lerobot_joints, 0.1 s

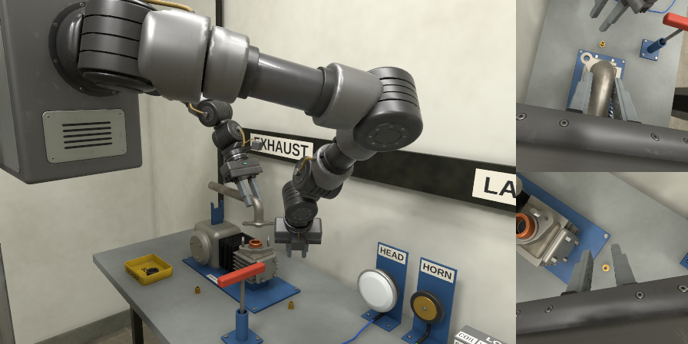R joints 78 39 -123 103 -17 -27 -83, 540 -195 149, 43 34 -84, 63 -77 2, 27. L joints 90 11 -118 85 -29 14 -107, 537 -40 253, -6 -57 -82, -99 11 0, 27. Torso joints 927. Camera -176 -733 561, 71 67 -22, 69 -72 1
{"right_j1.pos": 77.9, "right_j2.pos": 39.0, "right_j3.pos": -123.4, "right_j4.pos": 103.2, "right_j5.pos": -16.7, "right_j6.pos": -27.2, "right_j7.pos": -82.6, "right_grip.pos": 24, "left_j1.pos": 89.9, "left_j2.pos": 11.0, "left_j3.pos": -118.0, "left_j4.pos": 84.8, "left_j5.pos": -29.0, "left_j6.pos": 14.0, "left_j7.pos": -107.1, "left_grip.pos": 24, "t1.pos": 927.4}

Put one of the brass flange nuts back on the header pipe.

{"right_j1.pos": 74.9, "right_j2.pos": 41.9, "right_j3.pos": -123.1, "right_j4.pos": 98.8, "right_j5.pos": -13.5, "right_j6.pos": -17.1, "right_j7.pos": -96.9, "right_grip.pos": 24, "left_j1.pos": 88.0, "left_j2.pos": 11.1, "left_j3.pos": -118.8, "left_j4.pos": 85.5, "left_j5.pos": -28.1, "left_j6.pos": 12.2, "left_j7.pos": -107.8, "left_grip.pos": 0, "t1.pos": 928.0}
